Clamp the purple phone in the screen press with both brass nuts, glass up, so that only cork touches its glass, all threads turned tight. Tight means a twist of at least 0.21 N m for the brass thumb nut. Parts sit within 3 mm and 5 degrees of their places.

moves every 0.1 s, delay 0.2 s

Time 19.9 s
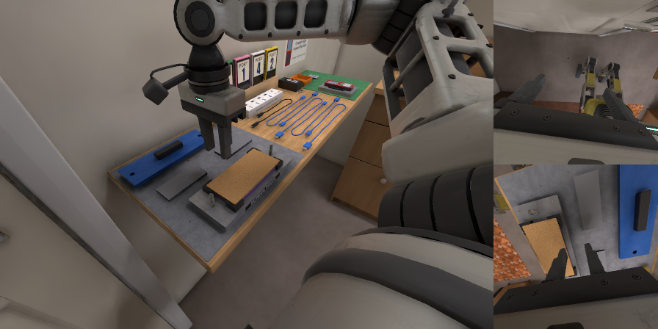C541 R483557329501600500421501562034e555502334 L415520214500600500574500567110e411491147 E458541

R455501521
R461503519
R470506514e470502497
R482507509
R491505505
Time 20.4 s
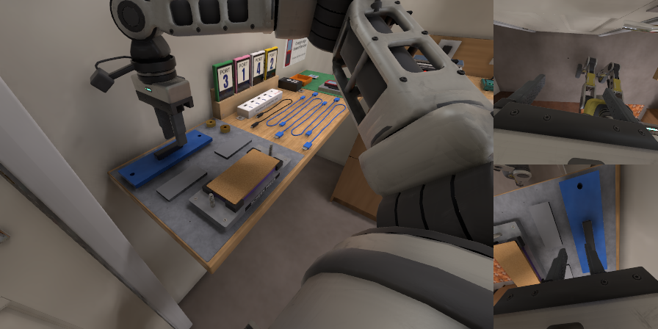C541 R460558339500600499421501561034e532501335 L415520214500600500574500567110e411491147 E458541

R496502503
hold
R500500500
hold
hold
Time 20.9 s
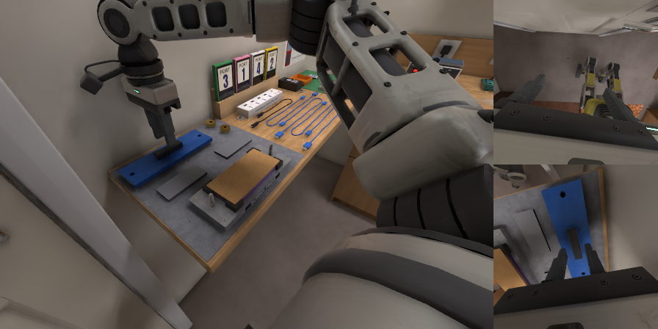C541 R454559342500600500421500561034e526502334 L415520214500600500574500567110e411491147 E458541

hold
R500513500
R500525500
R501522500
R500509500
R500502500
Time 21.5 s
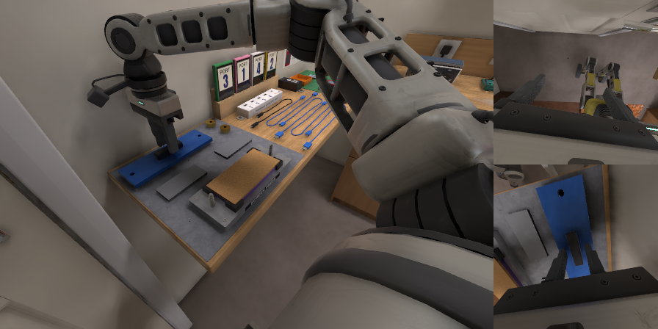C541 R454566342500600500421500561034e526504335 L415520214500600500574500567110e411491146 E458541

hold
R500500500500500500475
hold
hold
hold
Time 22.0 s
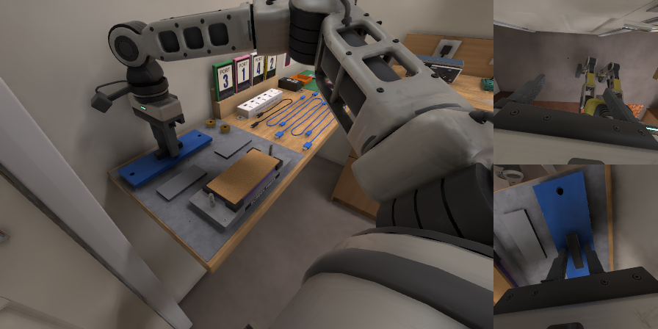C541 R454567342500600500421500561019e526505335 L415520214500600500574500567110e411491147 E458541

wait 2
R500486500
R502473499e503486496
R513465493
R527467487
R539479483
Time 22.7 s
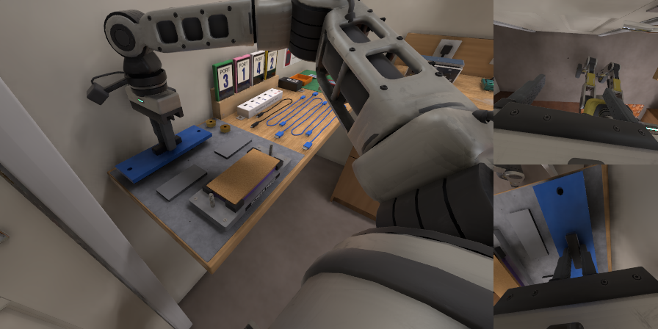C541 R455562342500600500421500561018e527503334 L415520214500600500574500567110e411491146 E458541

R546491479e546497500
R549498477e549501498
R550499477500501500500e549505496
R550499477e548509494
R549499478e546512492
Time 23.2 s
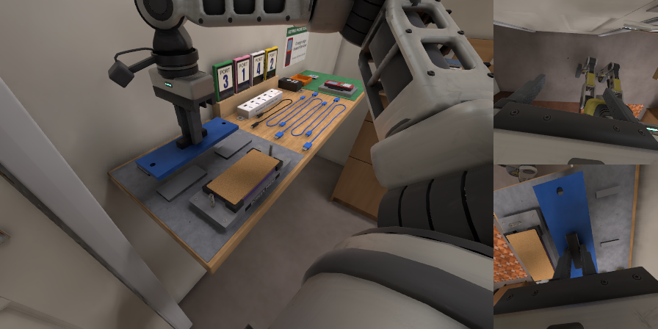C541 R475553332500600500421500561018e548499334 L415520214500600500574500567110e411491146 E458541

R541502481e539514492
R532504485e529514493
R518505492e516510496
R506504498e505504499
R500503500
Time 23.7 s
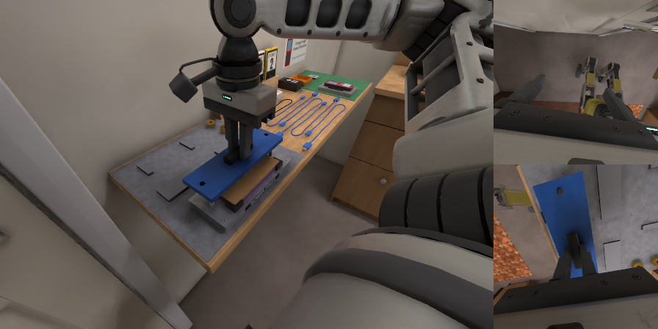C541 R498554322499600500421499562018e570506330 L415520214500600500574500567110e411491146 E458541

R499502500
hold
R500499500
hold
hold
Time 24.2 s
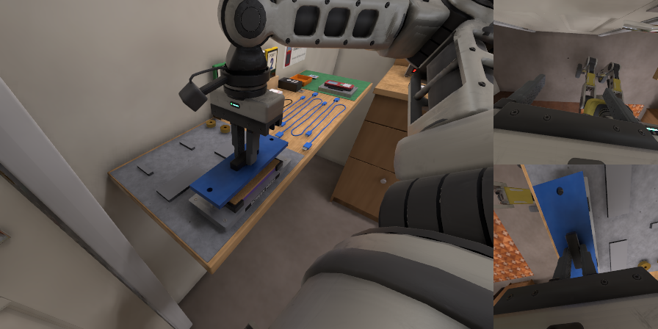C541 R500556321500600500421500562018e571507330 L415520214500600500574500567110e411491146 E458541

hold
R500499500
R500501500
R500503500
R500504500
R500504499
R500504499
R500505500
R500505500
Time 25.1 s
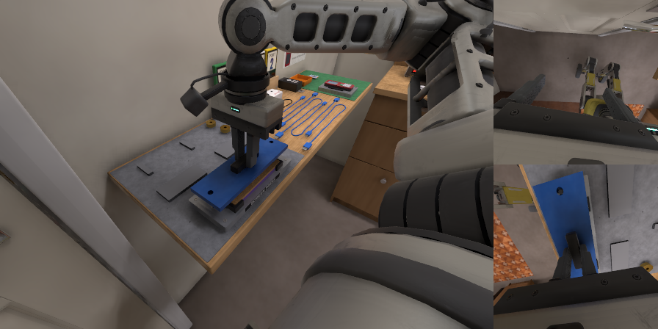C541 R500559321500600500421500562018e571508330 L415520214500600500574500567110e411491146 E458541

R500504500
R500503500
hold
hold
R500500500500501500513
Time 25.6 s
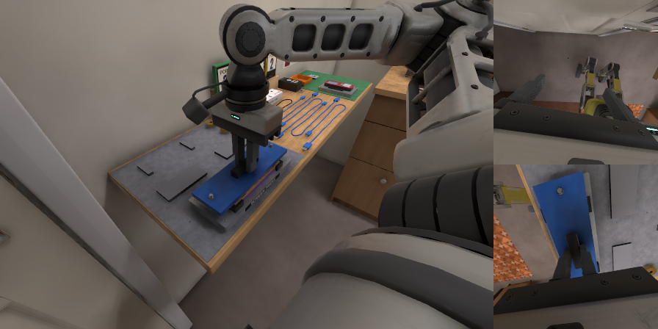C541 R500562321500600500421500562018e571509331 L415520214500600500574500567110e411491146 E458541

hold
hold
R499491505
R497480513500502500511
R492482528500508500500
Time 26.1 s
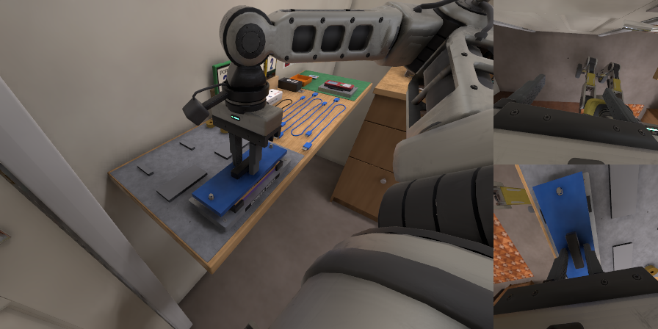C541 R500562321500600500422500562031e571509331 L415520214500600500574500567110e411491147 E458541

R487491543500516500500e487492503
R485498552500522499500e484491504
R484499554501526500500
R485500554501528500500
R485501555500528500500
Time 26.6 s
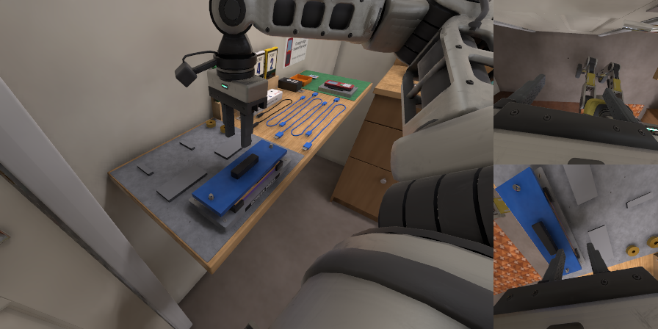C541 R495555339500600499436500577042e566505332 L415520214500600500574500567110e411491146 E458541

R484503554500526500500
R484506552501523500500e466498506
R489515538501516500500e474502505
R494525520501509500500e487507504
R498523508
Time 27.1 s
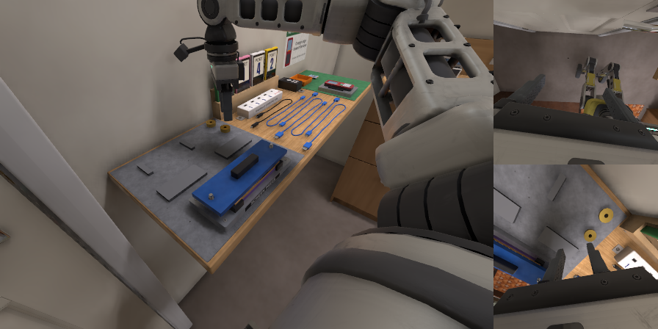C541 R486556367500600499480501598042e551504336 L415520214500600500574500567110e411491147 E458541

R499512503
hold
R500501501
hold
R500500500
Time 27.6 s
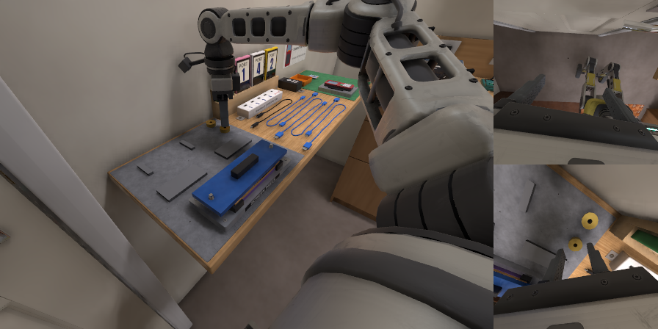C541 R485564373500600500488500599042e547507337 L415520214500600500574500567110e411491147 E458541

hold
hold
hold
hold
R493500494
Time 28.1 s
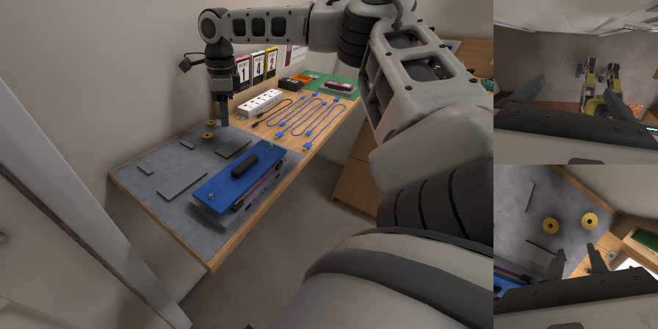C541 R485564373500600500487500599042e547507337 L415520214500600500574500567110e411491147 E458541

R486500487
R479500481
R477500479
R481500483
R488500489
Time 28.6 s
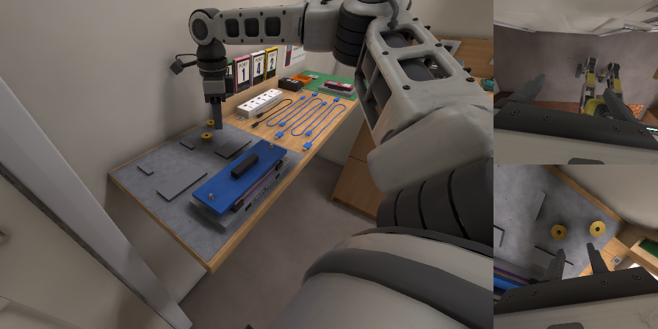C541 R479564368500600500487500599042e544506337 L415520214500600500574500567110e411491147 E458541

R493500494
R496500496e497497499
R498500498e499495498
Re500498499
hold
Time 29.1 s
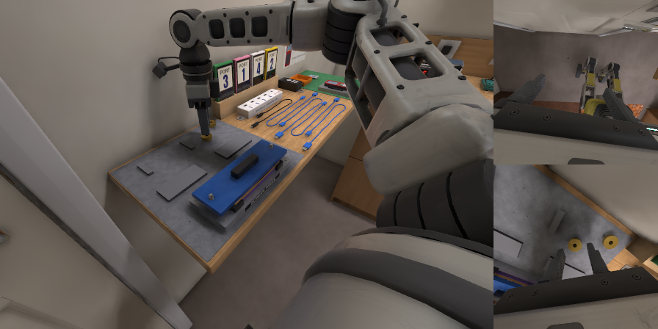C541 R473564362500600500487500599042e540505337 L415520214500600500574500567110e411491147 E458541

hold
R500510500
R500518499
R501516500
R500508500
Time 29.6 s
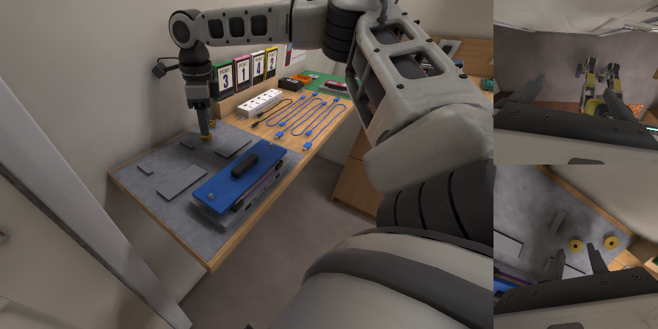C541 R473566362500600500487500599042e540505337 L415520214500600500574500567110e411491147 E458541

hold
hold
R500500500500500500475
hold
hold
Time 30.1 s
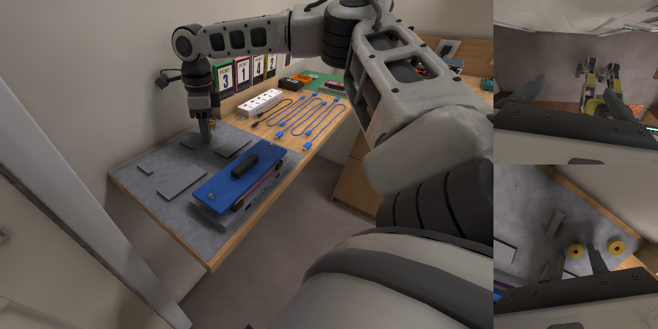C541 R473570362500600500487500599042e540507337 L415520214500600500574500567110e411491147 E458541

hold
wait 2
R500487500500495500500
R501474500500486500500
R504464497500471500500e506486495
R510463494500457500500
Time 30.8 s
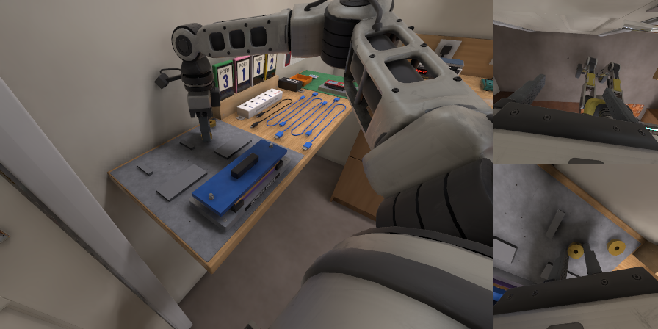C541 R473568362500600500485500599029e540507337 L415520214500600500574500567110e411491146 E458541

R519473490500450500500
R527487486500449500500
R529496484500449500500e533505497
R528499484500449500500e531505496
R528500484500448499500e530509496
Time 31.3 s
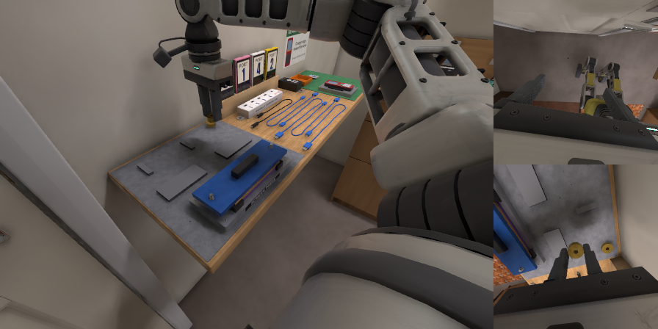C541 R481554358500600500421500561029e549504336 L415520214500600500574500567110e411491147 E458541

R529500484500448499500e529511495
R530500484499449499500e531512493
R530500483499449500500e530513492
R533500482500448500500e531515490
R535501481500450500500e533517487
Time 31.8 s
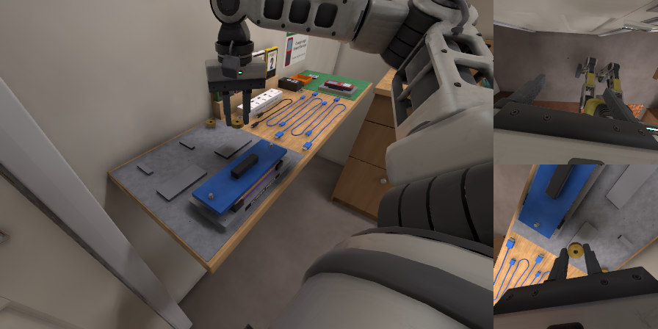C541 R496553349500600501404500470029e566509333 L415520214500600500574500567110e411491147 E458541

R532505482499461500500
R525509486499474499500
R514508492500486499500
R504506498
R500504500
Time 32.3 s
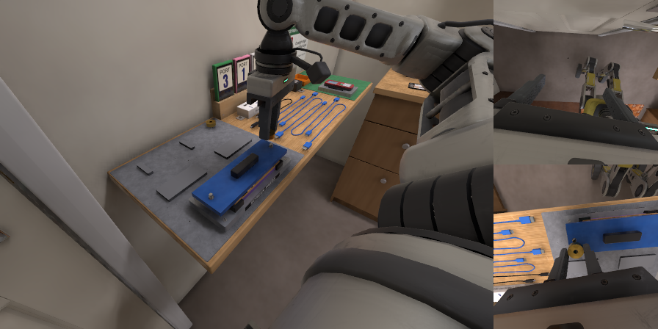C541 R513555340500600500452500412029e582518327 L415520214500600500574500567110e411491147 E458541

hold
R500501500
hold
hold
hold
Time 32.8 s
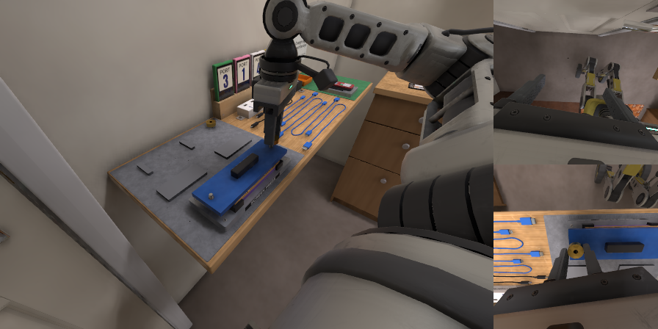C541 R514557340500600500456500410029e583519326 L415520214500600500574500567110e411491147 E458541

hold
R499500500
R499502500
R500504500
R500505500
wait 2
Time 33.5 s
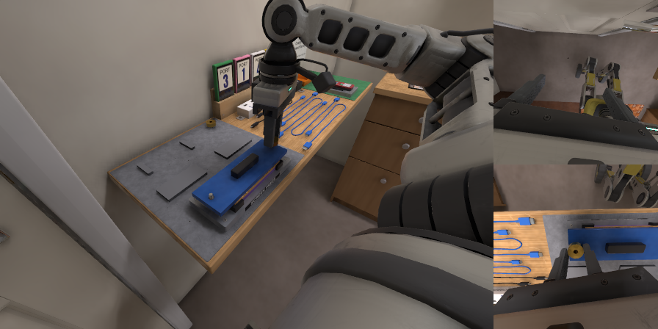C541 R514558340500600500456500410029e583519326 L415520214500600500574500567110e411491147 E458541

R500500500
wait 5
R500500499500525500500
R500500499500549500500
R500500499500559500500
R500500499500560500500
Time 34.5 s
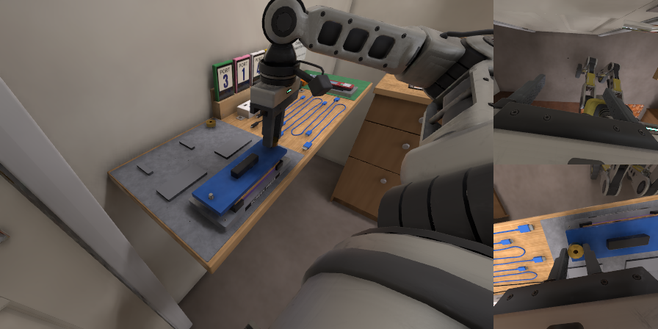C541 R514559340500600500435500424029e583519326 L415520214500600500574500567110e411491146 E458541

R500500499500560500500
R500500499500560500500e501497499
R500500499500560500500
R500500499500560500500
R500500499500560501500
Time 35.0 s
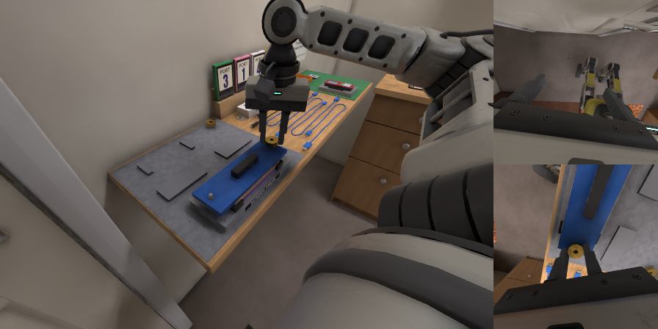C541 R514559340500600500403500524029e583519326 L415520214500600500574500567110e411491147 E458541

R500500499500560501500
R500500499500560500500e501497499
R500500499500560500500
R500500499500560500500
R500500499500560500500
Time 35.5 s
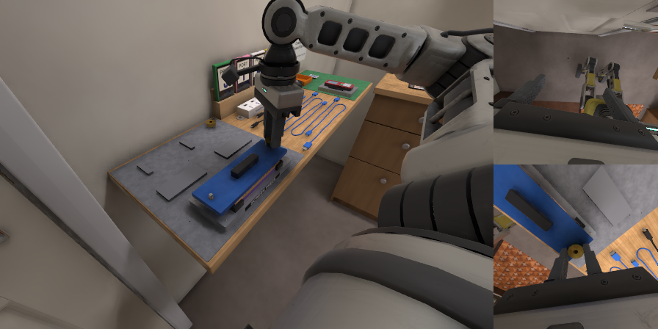C541 R514559340500600500478500598029e583519326 L415520214500600500574500567110e411491146 E458541

R500500499500559500500
R500500499500559500500
R500500499500560500500e501497499
R500500499500560500500
R500500499500560500500
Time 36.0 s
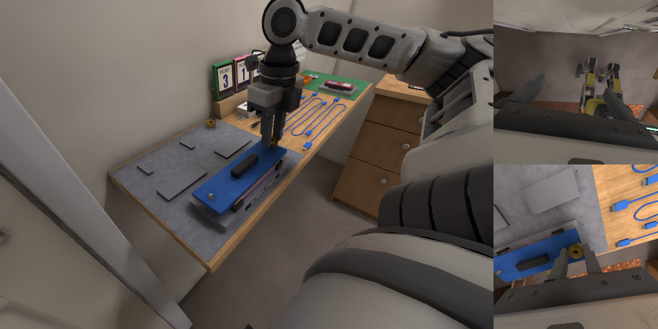C541 R514559340500600500577500563029e583519326 L415520214500600500574500567110e411491146 E458541

R500500499500560500500
R500500499500560500500
R500500499500560500500e501498499
R500500499500560500500
R500500499500560500500
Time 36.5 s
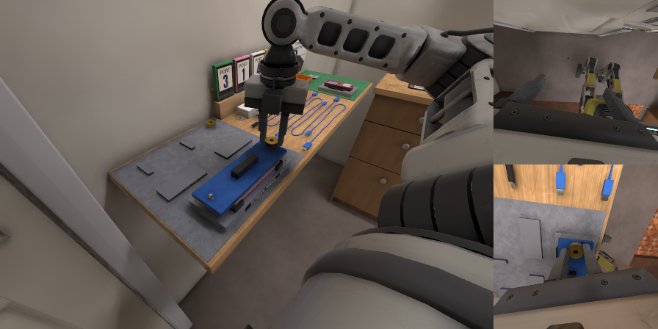C541 R514559340500600500591500459029e583519326 L415520214500600500574500567110e411491146 E458541

R500500499500560501500
R500500499500556501510
R500500499500535500500e501497499
R500500500500513500500
hold
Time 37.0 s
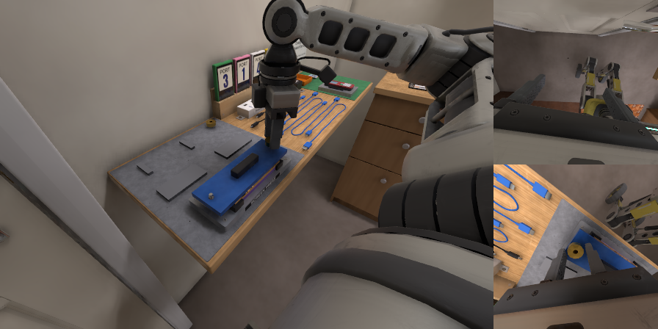C541 R514559340500600500510500400039e584518326 L415520214500600500574500567110e411491147 E458541

hold
hold
R500501500500475500500
R500501500500451500500
R500501500500441500500
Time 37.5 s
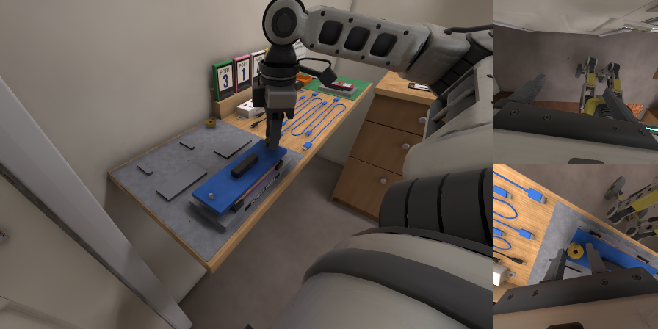C541 R514559340500600500509500400039e584518326 L415520214500600500574500567110e411491147 E458541

R500501500500440500500
R500502500500440500500e499499500
R500502500500441500500
R500501500500441500500
R501501500500440500500
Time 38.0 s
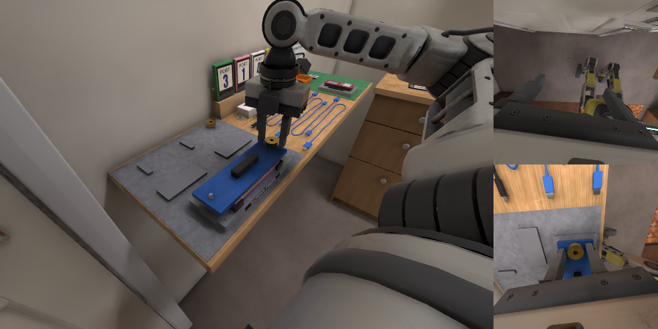C541 R514560340500600500592500462039e584518326 L415520214500600500574500567110e411491147 E458541

R500500500500440500500
R500500500500440500500e499498500
R500500500500440500500
R500500500501441500500
R500501500500441500500
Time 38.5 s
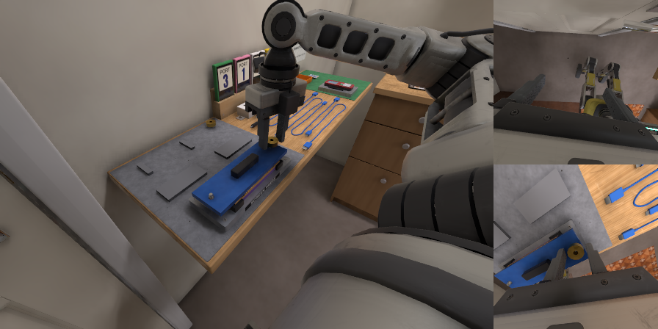C541 R514560340500600500575500566039e584519326 L415520214500600500574500567110e411491147 E458541

R500500500500440500500
R500500500500440500500e499498500
R500500500500440500500
R500500500500440500500
R501500500500441500500
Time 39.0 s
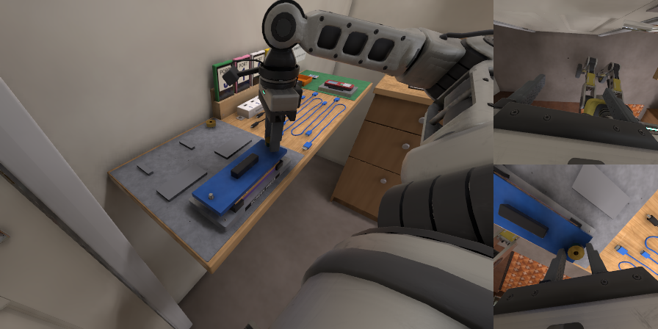C541 R514560340500600500475500597039e584519326 L415520214500600500574500567110e411491147 E458541

R500500500500441500500
R500500500500440500500
R500500500500440500500e501498499
R500500500500441500500
R499499500500441500500
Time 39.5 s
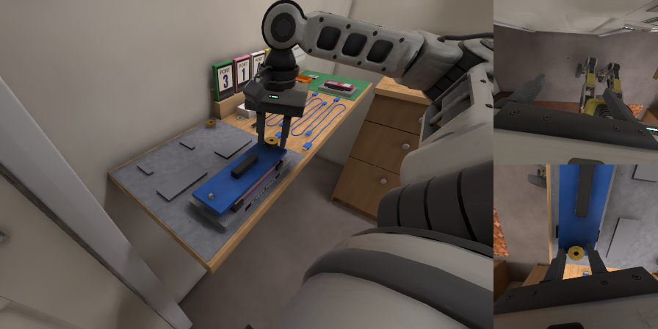C541 R514560340500600500402500521039e583520326 L415520214500600500574500567110e411491147 E458541

R500500500500440500500
R500500500500440500500
R500500500500444501478
R500500500500465500500
R500500500500487500500
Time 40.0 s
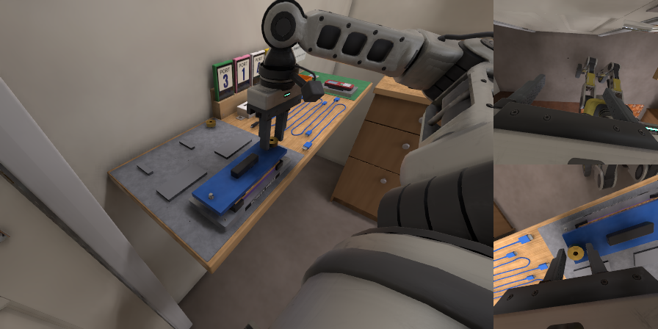C541 R514560340500600500437500422039e583520326 L415520214500600500574500567110e411491147 E458541

hold
R500500500500504500500e501497499
R500500500500525500500e501497499
R500500500500547500500
R500500500500558500500
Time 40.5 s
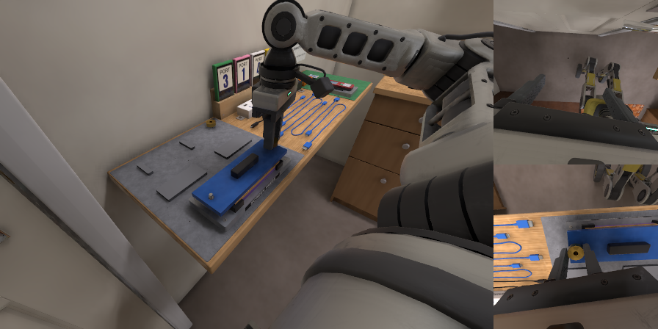C541 R514560340500600500449500414028e583520326 L415520214500600500574500567110e411491147 E458541

R500500500500560500500
R500500500500560500500
R500500500500559500500e501497499
R500500500500559500500
R500500500500560500500
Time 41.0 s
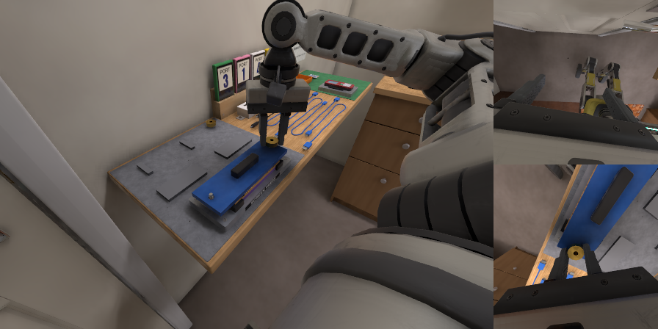C541 R514560340500600500400500503028e583520326 L415520214500600500574500567110e411491147 E458541

R500500500500560500500
R501500500500560500500
R501500500500560500500e501499499
R501500500500560500500
R501500500500560500500
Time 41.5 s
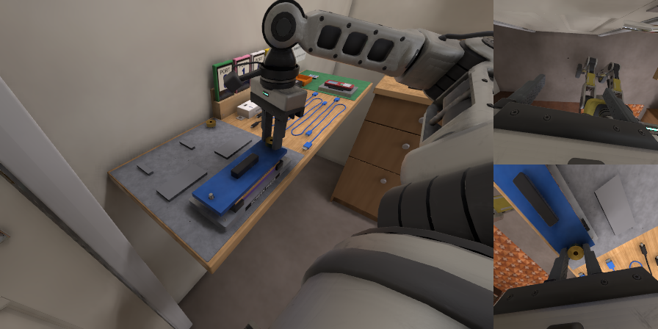C541 R514560340500600500458500591028e584520326 L415520214500600500574500567110e412491147 E458541

R501500500500560500500
R501500500500559500500e500497499
R501500499500559500500
R501500499500560500500
R501500499499560500500
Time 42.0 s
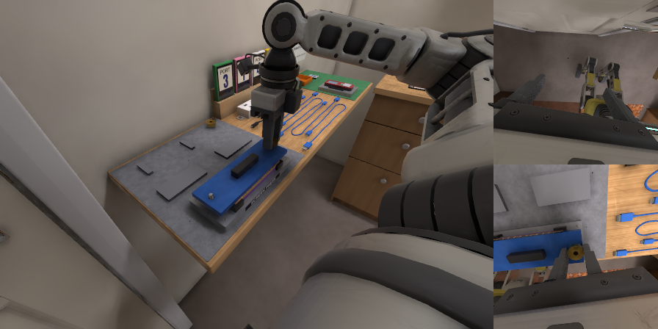C541 R514560340500600500562500578028e584519326 L415520214500600500574500567110e411491147 E458541

R501500499499560500500
R500500499500560500500e501497499
R500500499500560500500
R500500499500559500500
R500500499499559500500
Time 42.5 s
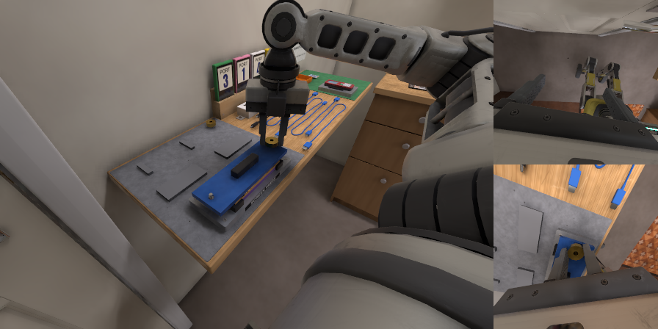C541 R514560340500600501598500479028e584518326 L415520214500600500574500567110e411491147 E458541

R500500499500560500500
R500500499500560500500
R500500499500556500510e501497499
R500500499500535500500
R500500500500513501500
